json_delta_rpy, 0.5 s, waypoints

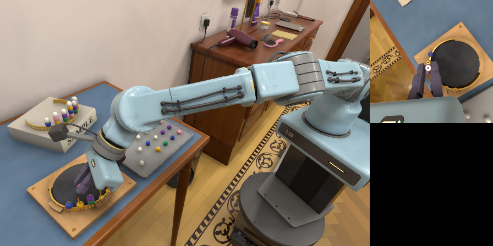R 879 -95 875, 63 -4 -77, -7 -100 0, 12. Camera 905 257 1289, -49 -62 -61, -83 55 10

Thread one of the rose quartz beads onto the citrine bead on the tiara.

{"arm": {"position": {"x": 6.1, "y": 2.7, "z": -4.8}, "rotation": {"roll": -0.3, "pitch": -0.7, "yaw": 0.0}, "grip": 0.11}}
